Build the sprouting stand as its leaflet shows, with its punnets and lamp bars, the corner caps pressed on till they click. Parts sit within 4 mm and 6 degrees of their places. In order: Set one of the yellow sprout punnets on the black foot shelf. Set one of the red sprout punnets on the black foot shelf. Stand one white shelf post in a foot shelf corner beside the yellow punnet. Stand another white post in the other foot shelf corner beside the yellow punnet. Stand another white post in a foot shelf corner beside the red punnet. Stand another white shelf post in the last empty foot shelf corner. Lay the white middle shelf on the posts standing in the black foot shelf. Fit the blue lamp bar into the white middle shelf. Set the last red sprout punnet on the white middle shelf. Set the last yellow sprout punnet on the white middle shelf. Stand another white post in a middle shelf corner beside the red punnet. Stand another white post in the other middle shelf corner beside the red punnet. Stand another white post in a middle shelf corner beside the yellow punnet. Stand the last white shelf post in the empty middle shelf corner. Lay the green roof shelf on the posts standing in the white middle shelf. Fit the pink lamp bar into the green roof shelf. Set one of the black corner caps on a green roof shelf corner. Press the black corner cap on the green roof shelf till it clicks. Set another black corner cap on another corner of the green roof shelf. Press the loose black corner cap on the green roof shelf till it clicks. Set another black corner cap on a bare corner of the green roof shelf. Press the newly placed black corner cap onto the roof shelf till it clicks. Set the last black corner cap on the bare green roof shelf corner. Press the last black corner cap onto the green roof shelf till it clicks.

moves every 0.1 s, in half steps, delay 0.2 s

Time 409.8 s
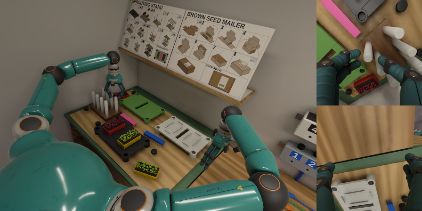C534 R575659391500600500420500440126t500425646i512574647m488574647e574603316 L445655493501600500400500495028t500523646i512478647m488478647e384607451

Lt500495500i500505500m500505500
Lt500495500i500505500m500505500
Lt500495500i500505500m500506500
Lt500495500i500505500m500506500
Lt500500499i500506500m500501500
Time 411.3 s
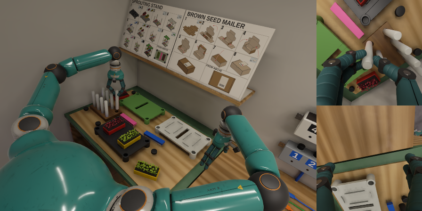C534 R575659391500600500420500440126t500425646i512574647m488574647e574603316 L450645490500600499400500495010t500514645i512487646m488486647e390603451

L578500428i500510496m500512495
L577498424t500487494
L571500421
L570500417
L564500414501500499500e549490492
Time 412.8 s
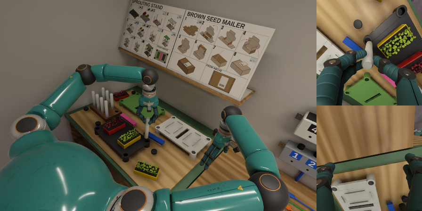C534 R575659391500600500420500440126t500425646i512574647m488574647e574603316 L497645430500600500400500495009t500514645i512487646m488487647e425598446

hold
L500504500500500497500
L499510499500500494500
L497518500
L499522499
L500526500
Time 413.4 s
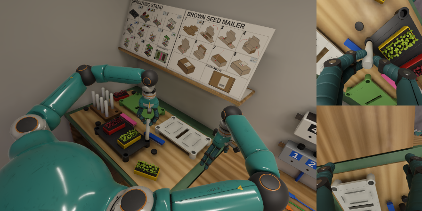C534 R575659391500600500420500440126t500425646i512574647m488574647e574603316 L497647430503600500400503495009t500514645i512487646m488487647e424600447

L500526500
L500524500501500499500
L500522500
L500514500
hold
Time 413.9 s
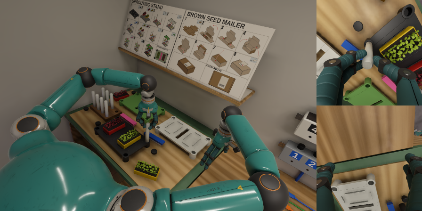C534 R575659391500600500420500440126t500425646i512574647m488574647e574603316 L497654430504600500400504495009t500514645i512487646m488487647e423603448

Li500511496m500513495
Lt500485493i500512495m500514494
Lt500488495i500509496m500511496
Lt500496499i500503499m500504499
L500500500t500501500i500499500m500499500
L500498500t500502500i500498500m500498500
Lt500503500i500497500m500497500
L500498500t500504500i500496500m500496500
L500494500t500509500i500490500m500491500
L500476500t500507500i500492500
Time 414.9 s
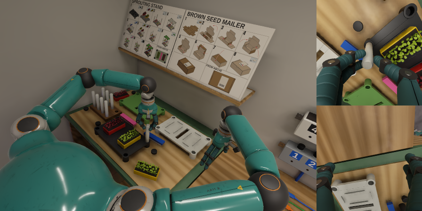C534 R575659391500600500420500440126t500425646i512574647m488574647e574603316 L497654430504600500400504495015t500517645i512485646m488484647e424603448

L499456501m500495500
L496444504t500502500
L487444510
L468464527e469476503
L447484543499500501500
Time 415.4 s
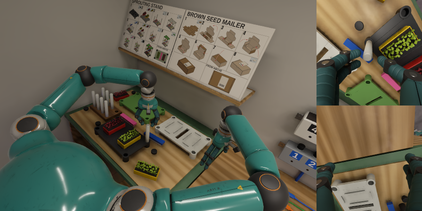C534 R575659391500600500420500440126t500425646i512574647m488574647e574603316 L496645431504600500400504495030t500524645i512477646m488477647e423599447

L431498556
L420504565500498503500
L419504566
L418506568
L419506566e419504503
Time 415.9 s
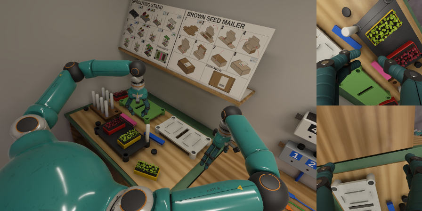C534 R575659391500600500420500440126t500425646i512574647m488574647e574603316 L479642444503600500400503494031t500525645i512476646m488477647e404599451

L419506566499500501500e422500497
L419506566
L419506566500500503500
L420504565
L419506566500498503500
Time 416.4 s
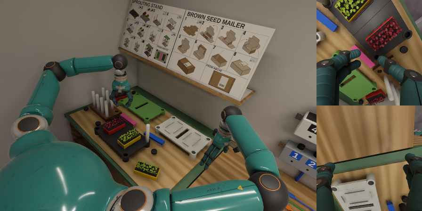C534 R575659391500600500420500440126t500425646i512574647m488574647e574603316 L457643462502600499400502494031t500525645i512476646m488477647e383601450

L420506565
L427506560
L445508545
L466508529
L485506513
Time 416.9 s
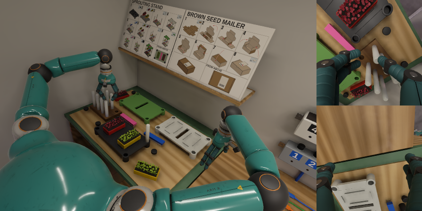C534 R575659391500600500420500440126t500425646i512574647m488574647e574603316 L435645478501600499400501494031t500525645i512476646m488477647e370603446

hold
L500500500
hold
L501502501e501492499
L503516500
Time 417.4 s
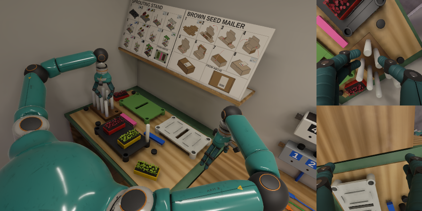C534 R575659391500600500420500440126t500425646i512574647m488574647e574603316 L432646481501600500400501494031t500525645i512476646m488477647e369603446

L503530500
L501542499
L500542500t500496500i500504500m500505500
L500538500t500495500i500505500m500506500
L500530500
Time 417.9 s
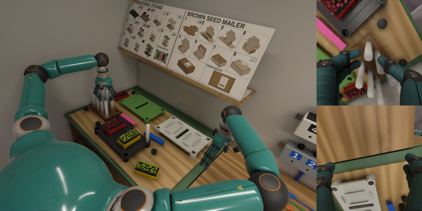C534 R575659391500600500420500440126t500425646i512574647m488574647e574603316 L433654481500600500400500494030t500524645i512477646m488477647e368604446

L500518500t500495500i500505500m500506500
Lt500495500i500505500m500506500
Lt500495500m500506500
Lt500495500i500505500m500506500
Lt500501500i500505500m500501499
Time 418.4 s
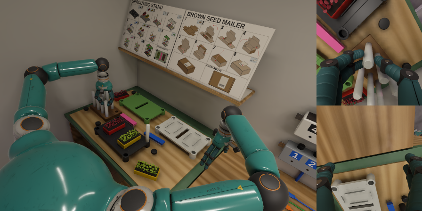C534 R575659391500600500420500440126t500425646i512574647m488574647e574603316 L433658481500600500400500494014t500517645i512484646m488486647e368606446

Lt500501500i500505500m500501499
Lt500495498i500502499m500505498
L500496500t500487495i500504497m500509497
L500474500t500484494i500506497m500511496
L501448499t500487495i500508497
